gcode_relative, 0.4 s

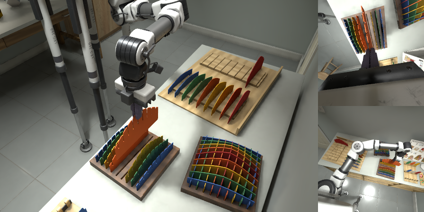R 633 -466 1083, 0 0 -100, 100 -7 0, 1. Base. Camera 965 -888 1631, -37 62 -69, 85 52 1

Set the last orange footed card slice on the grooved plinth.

G91 G1 X0.1 Y-0.3 Z-12.8 A0.0 B0.0 C0.0 S0.1
